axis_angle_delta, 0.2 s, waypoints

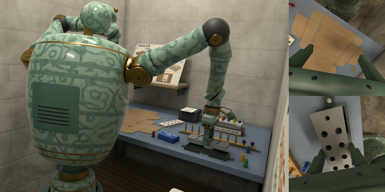R 176 -536 852, 0 1 -100, -95 31 0, 56. L 348 -15 1093, 0 0 -100, 0 100 0, 110. Base. Camera -804 -455 1203, 96 21 -18, 23 -97 7

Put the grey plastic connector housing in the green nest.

right position: -0.8 0.2 -1.5; rotation: 0.40 0.92 -0.02 0.3; gripper: 4.0
left position: 0.1 0.0 0.0
base: 0.0 0.0 0.0
